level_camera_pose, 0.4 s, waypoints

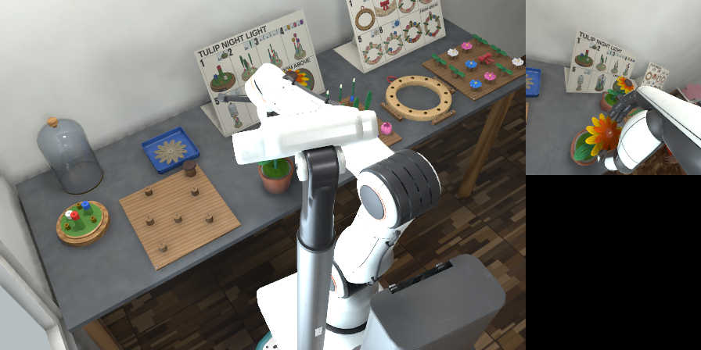R -20 925 953, 0 100 0, 19 0 98, 74, tips 22 17 176, 34 114 178, 9 113 178, -14 59 85, -31 58 77. Base. Camera 1153, -4 76 65, 100 5 0
R495731488500600500519500598074t500500500i500500500m500500500r500500500l500500500 B500500500

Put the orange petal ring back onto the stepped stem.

R495731488500600500519500598082t500496500i500503500m500504500
